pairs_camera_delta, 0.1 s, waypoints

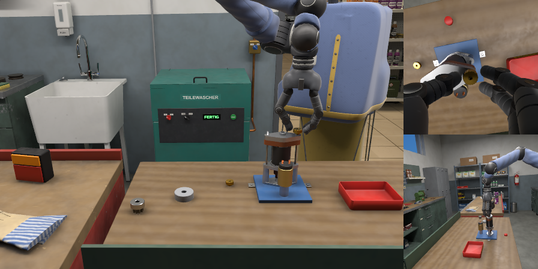R 299 -29 1130, 2 94 34, 96 8 -27, 30, tips 0 -27 176, 15 25 178, -15 25 178. Base. Camera 578, -2 -94 -34

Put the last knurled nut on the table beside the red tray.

position x=-1 y=+0 z=+1 rotation rx=+0.5 ry=+23.5 rz=+8.5 grip=+1 thumb thumb_x=+0 thumb_y=+0 thumb_z=+0 index index_x=+0 index_y=+0 index_z=+0 middle middle_x=+0 middle_y=+1 middle_z=+0 | base forward=+0 left=+0 turn_left=+0.0
